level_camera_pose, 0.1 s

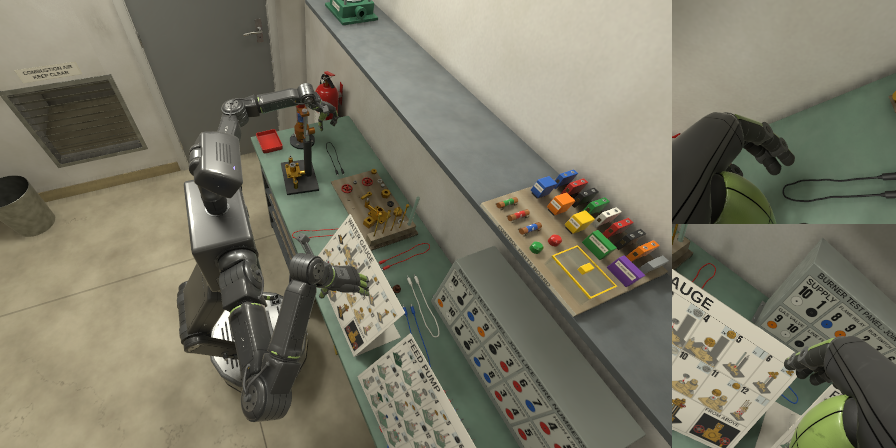R 55 909 454, -1 100 -1, 94 1 33, 96, tips 15 -12 123, 21 106 124, 4 106 125, -13 107 122, -28 104 102. L 3 1021 1336, 0 100 0, -75 0 -66, 51, tips 15 -14 125, 24 -79 125, 7 -80 126, -10 -40 66, -21 -39 60. Base. Camera 2114, 3 80 60, 100 -4 0
R514727364499600499594501533096t500500500i500500500m500500500r500500500l500500500 L501755584500600500425500434051t500500500i500500500m500500500r500500500l500500500 B500500500

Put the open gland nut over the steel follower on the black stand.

R514727364500600499594500533096 L501755584499600500424500434050l499500500 B499508444
